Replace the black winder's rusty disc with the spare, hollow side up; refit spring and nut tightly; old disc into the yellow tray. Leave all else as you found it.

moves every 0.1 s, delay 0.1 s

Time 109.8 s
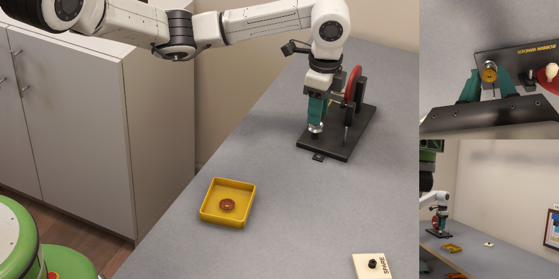C539 R562708530500600500527500596035e483667549

R500500499500446500500e500499501
R500499500500446500500e500500500
R500499500500445500500e500499501
R500500500500445500500
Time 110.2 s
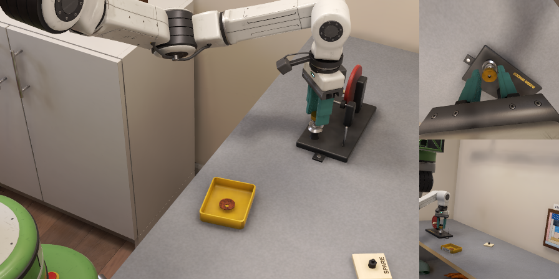C539 R562708530500600500449500586035e483667550

R500500500500446500500e500500500
R499500499500446500500
R499499501500445500500e499499501
R500500499500445500500e500498502
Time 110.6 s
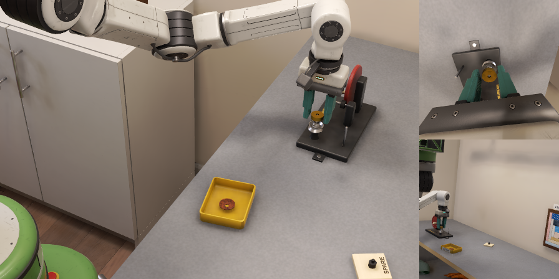C539 R562709530500600500403500523035e483668549

R500499501500446500500e500499501
R500500500500446500500e500499501
R500500500500445500500
R500499500500445500500
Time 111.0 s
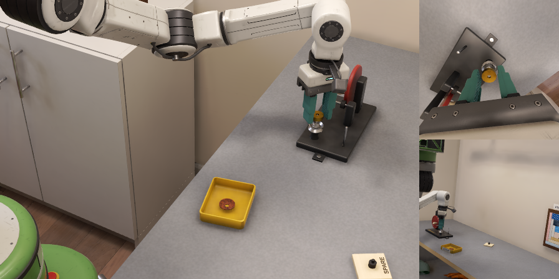C539 R562708531500600500416500446035e483668549

R499500499500460500500
R500500500500481499500
hold
R500499500500500500500
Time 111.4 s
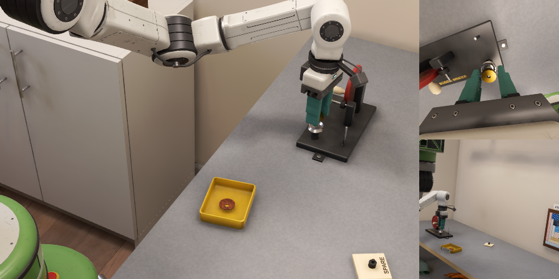C539 R562708530501600500441500419035e483670547

R499499500500501500465
hold
R500500500
hold
hold
